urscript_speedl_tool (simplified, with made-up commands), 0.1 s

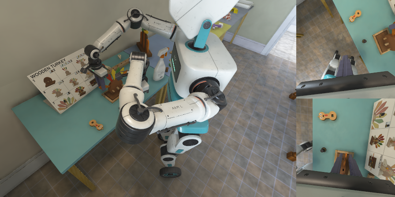R -251 691 679, 2 100 2, -77 0 63, 25. L -15 596 494, 0 100 0, -50 0 86, 0. Base. Camera 820, 6 75 66, 100 -7 0

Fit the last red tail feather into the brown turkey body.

right: speedl(in_tool([0.030, -0.001, -0.015, 0.00, 0.00, 0.00]), a=5)
right: rq_move(205)
left: speedl(in_tool([0.000, 0.000, 0.000, 0.00, 0.00, 0.00]), a=5)
left: rq_move(254)
set_base([0.000, 0.000, 0.00])
